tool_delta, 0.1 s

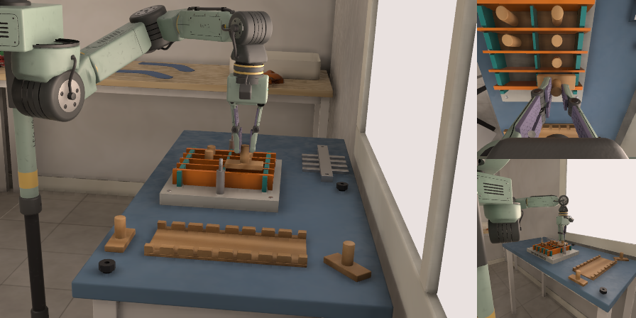R 27 347 1272, 0 100 0, 100 0 -9, 17. Base. Camera 468, 1 29 96, 100 -4 0

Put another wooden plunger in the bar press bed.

R500501502500500500491 B500500500
